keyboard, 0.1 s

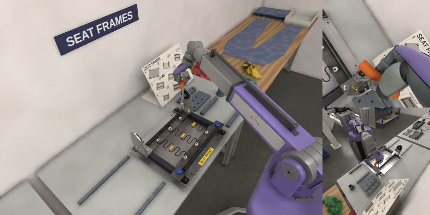R 90 740 997, 25 96 -8, -92 26 29, 10, tips 16 33 121, 18 58 121, 4 58 122, -12 58 118, -27 63 108. Base. Camera 999, -3 68 74, 100 4 0

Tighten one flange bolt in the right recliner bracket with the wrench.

> x10
